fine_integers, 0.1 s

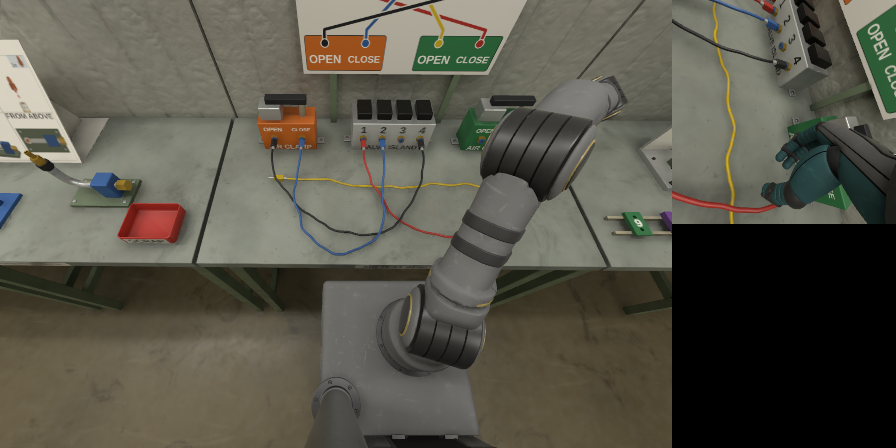R 467 -282 101, -13 -27 -95, 83 50 -25, 28, tips 12 19 105, 17 60 105, 4 60 105. Base. Head 0 62. Camera 4 158 618, 47 0 -88, 0 -100 0
46713,-28182,10072,14977,27020,-4717,2823,1235,1893,10458,1738,5961,10498,364,5990,10539,0,0,0,7,10828

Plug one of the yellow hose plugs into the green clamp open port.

45536,-33334,9931,17481,25174,-3966,2816,1222,1911,10457,1739,5955,10501,384,5969,10520,7,5,1,-5,10815
